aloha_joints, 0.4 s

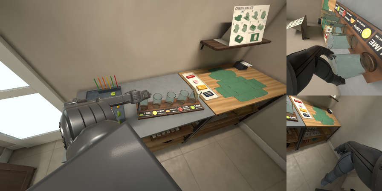R joints 34 121 -28 129 100 -48 28, 388 -390 1310, 0 0 -100, 100 0 0, 81, tips 13 -10 103, 18 89 104, 3 90 105, -11 90 102, -24 88 86. L joints -24 54 2 120 8 -54 8, 422 431 1014, 17 57 -81, -96 29 1, 66, tips 12 -1 105, 20 -79 106, 6 -79 105, -8 -35 47, -18 -35 43. Torso joints 917. Base. Head 50 48. Camera 103 60 1586, 43 51 -74, 76 -64 0
[-0.412, 0.945, 0.034, 2.088, 0.142, -0.946, 0.144, 0.82, 0.012, -0.001, 0.105, 0.020, -0.079, 0.106, 0.006, -0.079, 0.105, -0.008, -0.035, 0.047, -0.018, -0.035, 0.043, 0.601, 2.114, -0.484, 2.246, 1.746, -0.844, 0.483, 1.00, 0.013, -0.010, 0.103, 0.018, 0.089, 0.104, 0.003, 0.090, 0.105, -0.011, 0.090, 0.102, -0.024, 0.088, 0.086, 0.917, 0.000, 0.000, 0.000, 0.870, 0.839]

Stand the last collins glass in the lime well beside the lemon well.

[-0.406, 0.946, 0.029, 2.087, 0.144, -0.940, 0.142, 0.63, 0.013, -0.018, 0.105, 0.019, -0.069, 0.107, 0.006, -0.070, 0.105, -0.009, -0.036, 0.047, -0.018, -0.035, 0.043, 0.602, 2.114, -0.487, 2.246, 1.747, -0.844, 0.482, 1.00, 0.013, -0.010, 0.103, 0.018, 0.089, 0.104, 0.003, 0.090, 0.105, -0.011, 0.090, 0.102, -0.024, 0.088, 0.086, 0.917, 0.000, 0.000, 0.000, 0.870, 0.839]
